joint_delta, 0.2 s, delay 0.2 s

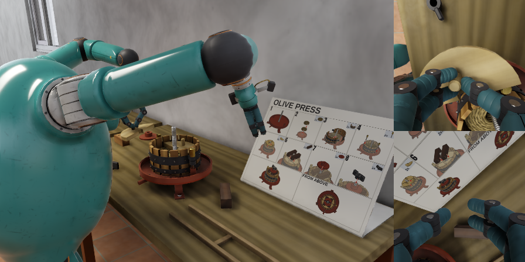R joints 101 85 -83 115 -95 72 5, 502 -302 1046, 40 -4 -92, -61 -76 -23, 20, tips 0 -19 145, 12 18 146, -12 18 147. L joints 100 68 -76 131 -78 83 79, 327 147 1001, -2 -1 -100, 100 -9 -1, 1, tips 0 9 145, 12 -11 146, -12 -8 146. Torso joints 477. Base. Camera -212 -948 1338, 58 76 -30, 79 -61 -3

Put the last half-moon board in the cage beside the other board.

R500500500500500500500501t500499500i500500500m500500500 L545383495448515492752499t500485493i500513494m500509496 B500500500
